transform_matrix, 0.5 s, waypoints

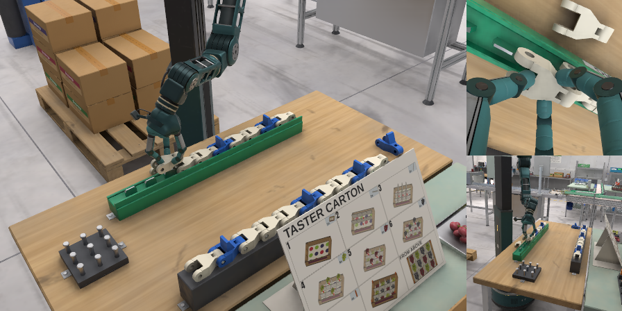R -93 -487 113, -3 -2 -100, 72 69 -4, 27, tips 0 -20 153, 20 11 153, -20 11 152. Base. Camera 262 -1548 921, -12 80 -59, 99 13 -4
matrix: -0.695 0.719 -0.030 -0.093 0.719 0.694 -0.022 -0.487 0.005 -0.036 -0.999 0.113; gripper: 0.027; thumb: 0.000 -0.020 0.153; index: 0.020 0.011 0.153; middle: -0.020 0.011 0.152
base: 0.000 0.000 0.000

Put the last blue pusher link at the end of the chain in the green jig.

matrix: -0.695 0.718 -0.040 -0.092 0.719 0.695 -0.015 -0.488 0.017 -0.039 -0.999 0.098; gripper: 0.012; thumb: 0.000 -0.010 0.149; index: 0.008 0.003 0.147; middle: -0.008 0.006 0.147
